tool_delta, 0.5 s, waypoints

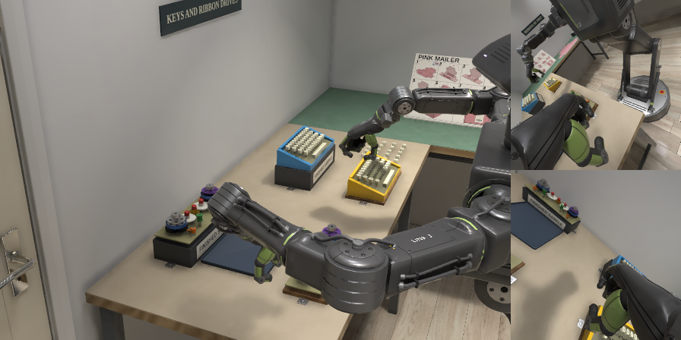R 310 687 1595, 0 100 1, -92 -1 40, 18, tips 17 24 107, 17 71 108, 6 44 74, -10 40 66, -22 39 59. L 49 683 982, 1 100 0, -80 1 -59, 24, tips 17 -20 107, 16 -74 108, 6 -43 74, -10 -40 66, -22 -39 60. Base. Camera 1687, 0 41 91, 100 0 0

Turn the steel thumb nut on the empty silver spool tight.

done
